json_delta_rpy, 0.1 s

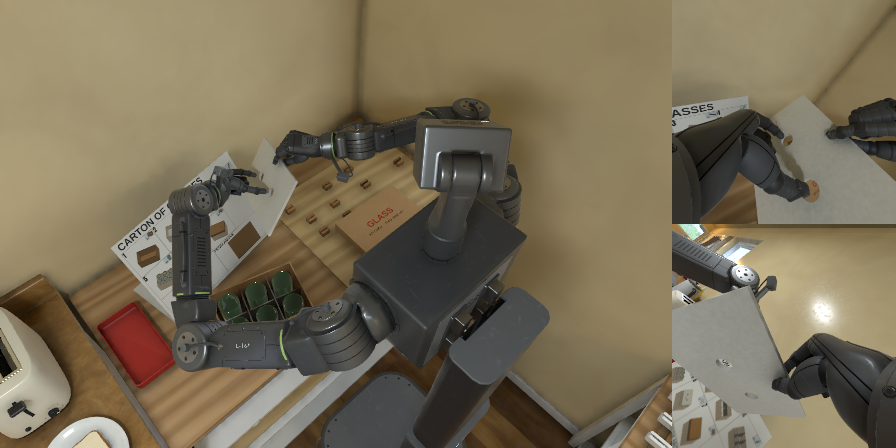R 524 -3 1302, 53 43 -73, 45 59 67, 0, tips 13 34 105, 14 47 106, 5 38 52, -9 36 47, -18 35 43. L 535 60 1266, -37 -81 -45, -93 28 26, 45, tips 13 0 104, 13 -78 105, 6 -37 63, -9 -34 56, -18 -33 50. Base. Camera -174 449 2173, 44 -40 -81, -67 -74 0

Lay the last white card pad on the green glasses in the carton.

{"left": {"position": {"x": -1.8, "y": -3.1, "z": -2.8}, "rotation": {"roll": -0.1, "pitch": 0.2, "yaw": 0.0}}}
